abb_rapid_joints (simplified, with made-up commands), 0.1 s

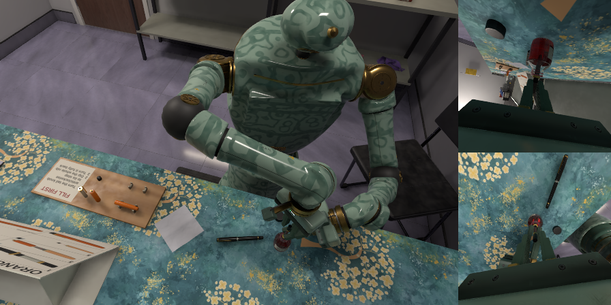R joints 128 13 -108 91 -97 93 -82, 526 -15 899, 1 -1 -100, -81 -59 0, 20. L joints 52 20 -35 106 -129 82 123, 525 -11 851, 11 -88 -47, 99 12 0, 8. Torso joints 173. Base. Camera 810 -183 1563, -62 1 -79, -2 100 3
T_ROB_R: MoveAbsJ [127.8,13.4,-107.7,90.6,-97.3,92.9,-82.1], v10, fine, tool0;
T_ROB_R: g_MoveTo 20.5;
T_ROB_L: MoveAbsJ [51.6,19.8,-35.0,106.5,-128.7,82.2,122.8], v10, fine, tool0;
T_ROB_L: g_MoveTo 8.3;
Set_torso [173.1];
Set_base [0.0,0.0,0.0];

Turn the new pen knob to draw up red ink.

T_ROB_R: MoveAbsJ [128.1,13.7,-108.2,90.7,-96.2,91.8,-109.1], v20, fine, tool0;
T_ROB_L: g_MoveTo 6.3;
